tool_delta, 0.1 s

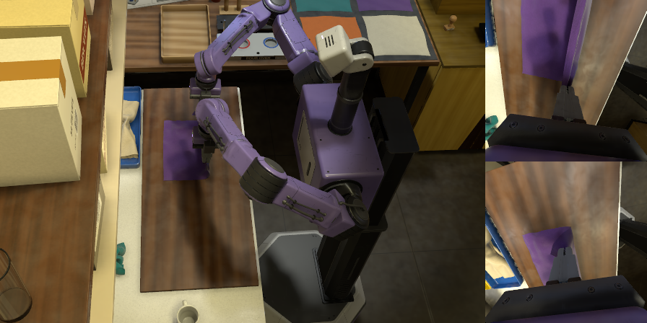R -46 1440 1249, -7 100 -1, 100 7 7, 2. L -28 1439 1056, -7 100 -1, 99 7 8, 2. Base. Camera 1540, 5 81 59, 100 -6 0

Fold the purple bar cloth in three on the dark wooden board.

R501530523494500500502 L499530523495500500501 B500500500
